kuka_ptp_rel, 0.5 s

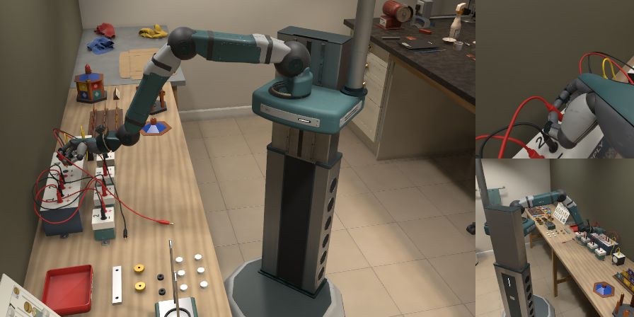R joints 50 74 79 -43 75, 576 -550 160, 90 -16 -41, -17 -98 -1, 0, tips 17 36 105, 19 57 107, 6 45 62. Torso joints 828. Base. Camera 1353 645 947, -72 -47 -50, -55 83 1

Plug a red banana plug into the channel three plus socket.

PTP_REL {A1 0.21, A2 1.17, A3 -1.33, A4 0.04, A5 1.29}
SET_thumb({thumb_x 0.3, thumb_y -0.4, thumb_z 0.8})
SET_index({index_x -0.5, index_y 1.8, index_z 1.0})
